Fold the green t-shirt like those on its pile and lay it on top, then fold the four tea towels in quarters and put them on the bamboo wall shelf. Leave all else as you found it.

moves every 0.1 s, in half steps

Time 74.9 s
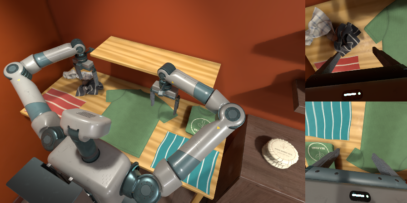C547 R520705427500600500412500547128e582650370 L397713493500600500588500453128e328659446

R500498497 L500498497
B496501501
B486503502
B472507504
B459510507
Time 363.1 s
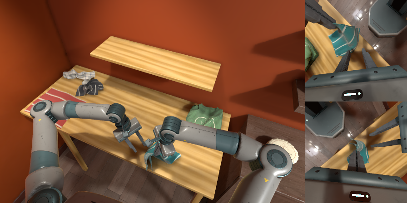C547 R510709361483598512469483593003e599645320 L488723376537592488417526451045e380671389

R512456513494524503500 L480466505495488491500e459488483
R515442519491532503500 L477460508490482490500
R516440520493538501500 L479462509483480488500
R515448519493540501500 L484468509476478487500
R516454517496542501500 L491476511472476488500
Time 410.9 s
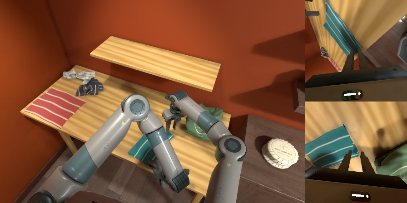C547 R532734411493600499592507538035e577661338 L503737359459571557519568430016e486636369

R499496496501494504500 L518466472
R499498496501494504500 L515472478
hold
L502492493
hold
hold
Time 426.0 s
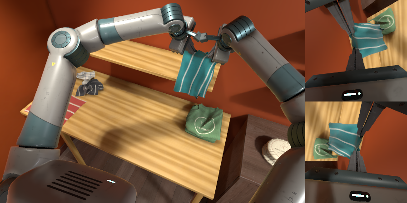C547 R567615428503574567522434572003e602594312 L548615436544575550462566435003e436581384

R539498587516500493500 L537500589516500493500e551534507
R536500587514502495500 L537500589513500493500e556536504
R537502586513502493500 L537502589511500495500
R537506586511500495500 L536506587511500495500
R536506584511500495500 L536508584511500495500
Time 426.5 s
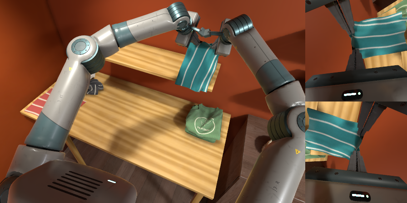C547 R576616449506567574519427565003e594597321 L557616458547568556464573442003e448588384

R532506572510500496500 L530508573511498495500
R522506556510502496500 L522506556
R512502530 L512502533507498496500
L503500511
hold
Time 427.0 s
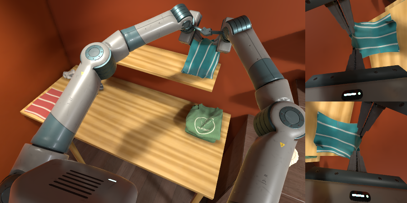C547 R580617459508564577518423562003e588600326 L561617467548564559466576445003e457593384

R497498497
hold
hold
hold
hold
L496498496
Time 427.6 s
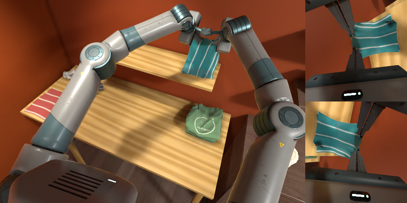C547 R580617459508564577518423562003e587600327 L561617467548564560466576445003e457593384

hold
hold
hold
R501506504499498499500 L498506504500502500500
R504516510 L503516511500502503500
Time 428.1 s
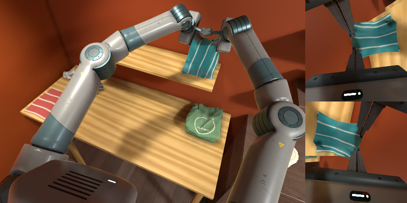C547 R580617459508564577518423562003e587601327 L561617468549564559466576445003e457593384

R506532521499496496500 L508532520501504504500
R509546524497494494500 L511546526503506506500
R508556520496492493500 L508558520503506506500
R503560509496494493500 L503564509503506506500e518536508
R495562491493492493500 L493564493501508510500e500528508
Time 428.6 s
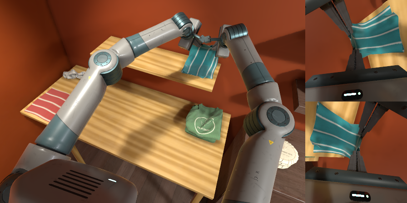C547 R582629464507566575512425565003e584606331 L563629472548566558460575447003e462600384

R488558476492490491500 L487558477501510513500
R483552461489488491500 L481552460500512514500
R477548450489488491500 L477546450500512514500
R475544444489488491500 L473544445500512514500
R473542443488486490500 L472542444501514516500
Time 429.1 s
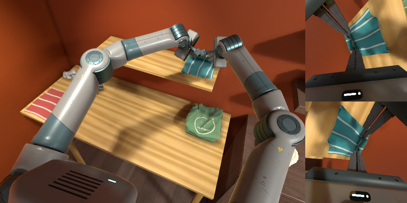C547 R578640456506570571501429571003e592610327 L559640464546570554449571452003e453601388

R473540443488486490500 L473540443500514517500
R475538444488486490500 L475538444500514517500e473500506
R479532451489488491500 L476532451500512514500e480498505
R484524460490490493500 L481522460500510511500
R488512476 L488512476
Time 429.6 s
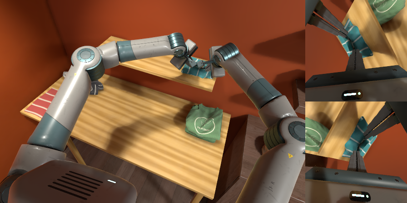C547 R574648446505575566490435575003e598611322 L555647454543575551438565457003e446600390

R493504487497496497500
hold
hold
hold
hold
R496500493 L495498491
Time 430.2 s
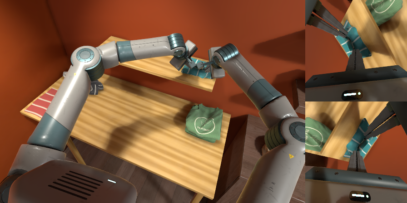C547 R574648445504576565489436576003e599611321 L555648453543575550437565457003e445600390

R493500487 L493500487
hold
L495500491
hold
hold
R497500497
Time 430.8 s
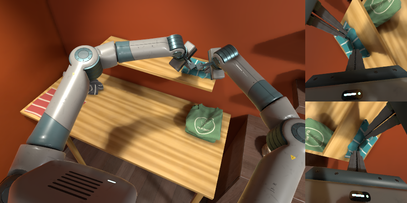C547 R573648444504576565489436576003e600611321 L554648452543575550437565457003e444600390

hold
R499498496500500500513 L499498496500502500513
R497496494 L497496494
R496494493 L497496494
R496494493 L496494493
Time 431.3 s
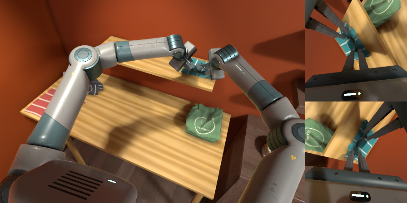C547 R573648443504576565489436576016e600611320 L554648452543575550436565458016e443600390

R496494493
hold
hold
L497498497
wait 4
R497498497
hold
hold
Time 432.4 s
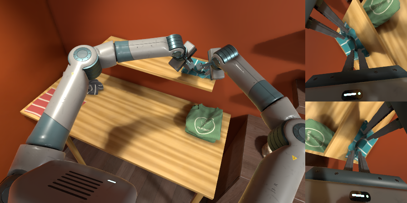C547 R573648443504576565489436576016e600611320 L553648451543575550436565458016e443600390

R495494486 L492494486
R489488471 L484488474
R487474454 L474476461
R485462443e524476470 L466464452
R485452440 L465452448
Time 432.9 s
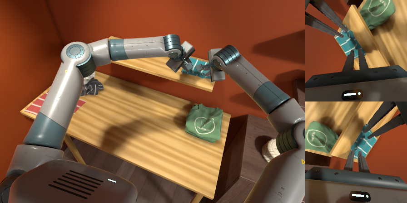C547 R571644435505575565489435575016e603608316 L549644445543575550437565458016e438597390

R486448444 L466446452
R489452456 L473450462
R494460467 L479460475e490476493
R496476482 L488476484
L493488493
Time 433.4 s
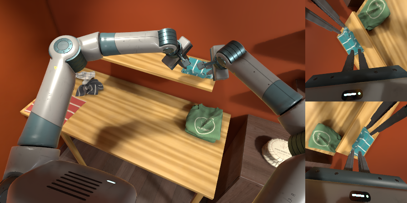C547 R569635428504576565489435576016e607603311 L545636439543575550437565458016e432590389

R499496496
hold
hold
hold
R498498483500506506517 L492496488496494498517
R497498467498512510500 L485498478490488495500
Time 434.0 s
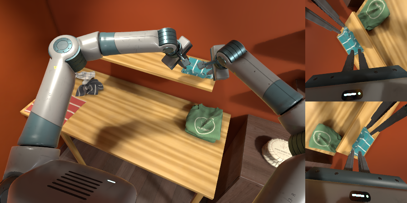C547 R569635427504576565490436576020e607602311 L544636438543575550437564457017e432590388

R497500448497522520500 L473500465485480492500
R495500433495528524500 L463500455481474488500
R491502423494532528500 L459502451476470487500
R487504422493532531500 L456506451475470485500
R484508425492532532500 L456510453474470487500e467498500
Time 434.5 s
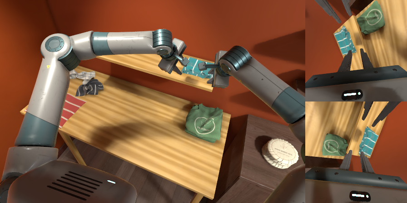C547 R568636416504578562513438577033e612603304 L538636431541578547450562440033e425588388

R481512427491532534500 L456512456474470487500
R477514429491532531500 L456512459474470487500
R475514430492532532500e519504474 L457512461475470488500
R474514431492532529500 L459512465475468488500
R472514433492534529500 L461514468475468488500
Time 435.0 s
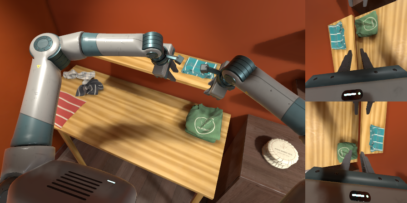C547 R564639400499582557545449573033e618603297 L529639422540582541472553420033e417588388

R471516434494536528500 L463516472475466488500
R471518437494536528500 L465518478476466489500
R469518441494538525500 L468518481479466490500
R471518443495538524500 L469518485480466491500
R470518445495540521500 L472518488482464492500e489502500
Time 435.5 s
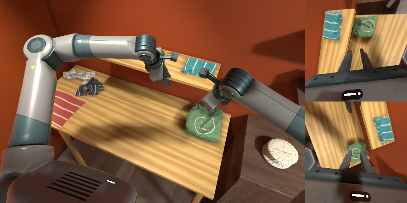C547 R558643386497584554575466557033e620604293 L522643417537586536501538408033e412590389

R472518447495540518500 L472518491482464492500
R469520452495542518500 L475520494483462494500
R466522455495542515500 L475522496485462495500
R460526461495544515500e481488526 L476528498485462495500
R457530463494544514500 L476530498486462497500
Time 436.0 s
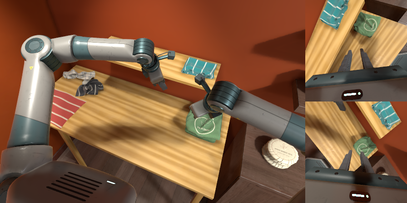C547 R551648376503585552592478531033e619603295 L516648416531588535529526408033e410590389

R454534466495544513500 L476532498486462497500
R451536469494544511500 L477534497487462498500
R447538473495544510500 L479538498487462498500
R444540476495544510500 L479540498487462498500e510510505
R443544477495544510500 L477542502487462498500e510510505
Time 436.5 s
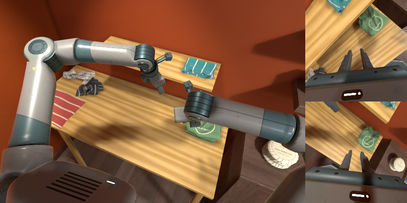C547 R541656370512588546599487500033e610601306 L512656416523591534555516418033e411592390

R440544477495544510500 L477544502487462498500
R437546480495544510500 L477546499487462498500
R435546481495544510500 L477548499487462501500
R435550484495544510500e424512569 L479548501487462501500
R434550485495546510500 L480550502489462500500
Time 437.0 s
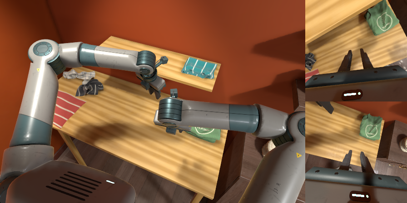C547 R527666366519590538594494467033e596602321 L507666417515594530576509436033e412596391

R431552485494546508500 L479552504489462500500
R428554485494544508500 L477554502489462500500
R425554488495544510500 L477556502489462500500
R427558489495544510500 L479556504489462500500e511526509
R424558489495544510500 L480556505489460500500
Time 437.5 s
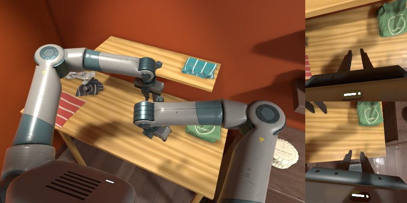C547 R512678364524593527578497438033e579608334 L502679418507597525591504460033e414601393

R424560489495544510500 L480558505489462500500
R421560492495544510500 L480560505487462498500
R421560492497544508500 L479560506487462498500
R432552492497536508500 L483552505490468498500
R446540493498528507500 L487540504493476498500
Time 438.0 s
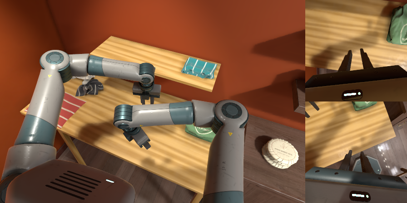C547 R495692363525596515555499416033e562618343 L498692420502599517599500487033e414608395

R469524493500516506500 L494522500497486500500
L497510497
hold
hold
R500498497500500500500 L500498497500500500500
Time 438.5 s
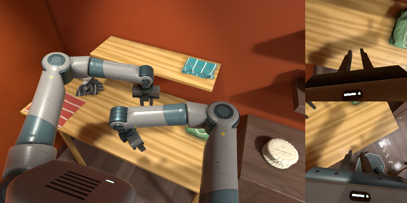C547 R491695362524596513548500412033e559621344 L497695420501599516600500493033e414610395

hold
hold
R501498499 L503496497
R504498499 L504496499
hold
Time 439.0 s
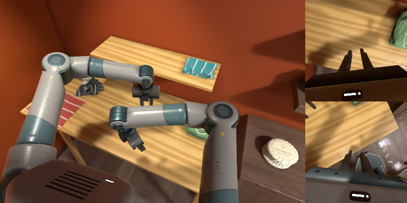C547 R491695362524596513548500412033e558621344 L497695420501599515600500493033e414610395

hold
hold
hold
B500502501
B501509503
R500500497 B502520507
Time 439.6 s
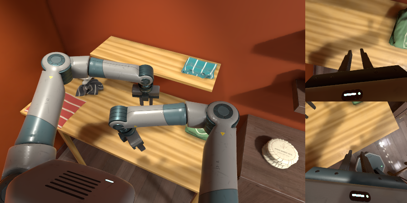C547 R491695363524596513549500413033e557621345 L496695421501599516600500493033e412610396

B503530510
L491500503 B504539513
B505548517
B506554519
B506559521
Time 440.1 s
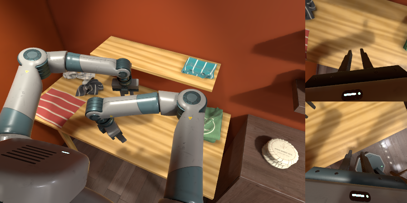C547 R465695375523596515553500415033e532621361 L467695433500599516600500499033e385610403

B506563522
B506565523
B506565523
B506563522
B505560521
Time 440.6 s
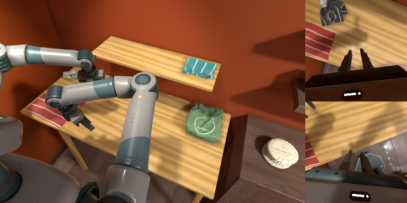C547 R423695391522596516560499420033e492621382 L420695449499599515600500507033e342610412

B505555520
B505549517
B504541514
B503532512
B502522508
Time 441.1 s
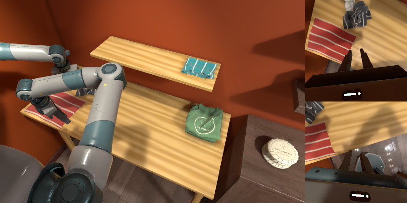C547 R393695400522596518565499424033e463621395 L386695458498599515599500513033e311610416

B502512504
hold
hold
hold
R497498497
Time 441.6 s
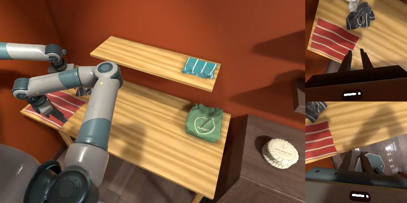C547 R390695401521596518565500424033e459621397 L383695458498599515599500514033e307610417

hold
hold
hold
hold
R494510505 L504510502497500500500
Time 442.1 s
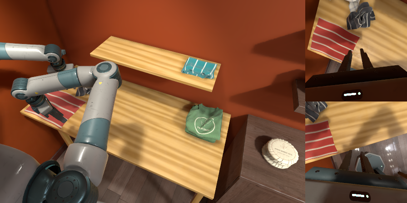C547 R389695401521596518566500424033e459621397 L382695459498599515599500514033e307610417

R483526514499502501500 L503526506494500500500
R470548526500504503500 L504548513489500500500
R459562536500506503500 L505562517486500500500
R455572540498506504500 L508572520484500498500
R455576543498506504500 L508574520484500498500
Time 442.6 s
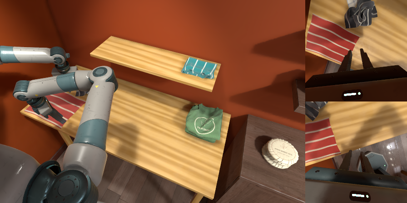C547 R383705406521597516563499423033e453629398 L383705462498600507599501514033e311618419

R454574541500506506500 L508574520484500498500e541558514
R455574543501506504500 L508574520484500498500e545556513
R452574542500508506500 L506574521484500498500
R453574544500508506500 L508576520484500498500
R452576542500506506500 L506576521484500498500
